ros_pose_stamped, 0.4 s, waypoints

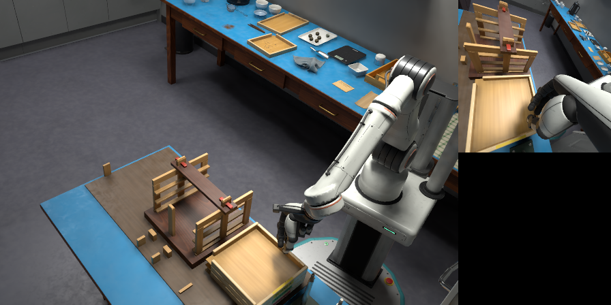R 518 -112 179, 27 9 -96, -74 -62 -26, 9, tips 22 53 173, 32 83 176, 8 83 176, -14 58 91, -30 56 82. Base. Camera 1330 203 1255, -63 -43 -65, -61 79 7
pose: {position: {x: 0.5179, y: -0.1122, z: 0.1795}, orientation: {x: -0.893, y: 0.427, z: -0.103, w: 0.099}}
gripper: {position: 0.0086}
thumb: {thumb_x: 0.0224, thumb_y: 0.0533, thumb_z: 0.1732}
index: {index_x: 0.0325, index_y: 0.0830, index_z: 0.1761}
middle: {middle_x: 0.0085, middle_y: 0.0834, middle_z: 0.1757}
ring: {ring_x: -0.0141, ring_y: 0.0577, ring_z: 0.0910}
little: {little_x: -0.0304, little_y: 0.0562, little_z: 0.0819}
base: {forward: 0.0000, left: 0.0000, turn_left: 0.000}

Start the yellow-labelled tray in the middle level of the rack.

pose: {position: {x: 0.4806, y: -0.1031, z: 0.1473}, orientation: {x: -0.732, y: 0.658, z: -0.133, w: 0.118}}
gripper: {position: 0.0264}
thumb: {thumb_x: 0.0215, thumb_y: 0.0418, thumb_z: 0.1764}
index: {index_x: 0.0335, index_y: 0.0899, index_z: 0.1781}
middle: {middle_x: 0.0089, middle_y: 0.0899, middle_z: 0.1778}
ring: {ring_x: -0.0143, ring_y: 0.0572, ring_z: 0.0941}
little: {little_x: -0.0304, little_y: 0.0561, little_z: 0.0841}
base: {forward: 0.0000, left: -0.0001, turn_left: 0.000}
